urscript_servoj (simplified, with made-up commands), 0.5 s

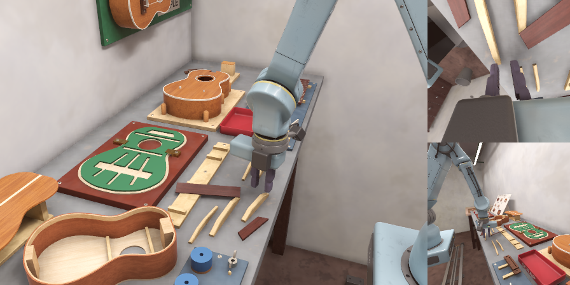R joints 21 27 5 135 -14 21 -90, 397 -104 31, 0 0 -100, 97 -23 0, 19. Torso joints 524. Base. Camera 282 548 488, 29 -82 -49, -94 -34 2
servoj([0.3742, 0.4724, 0.0946, 2.3635, -0.2483, 0.3607, -1.5711])
rq_move(188)
set_torso([0.524])
set_base([0.000, 0.000, 0.0000])

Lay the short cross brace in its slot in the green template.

servoj([0.3954, 0.4141, 0.1190, 2.3516, -0.2546, 0.4423, -1.6066])
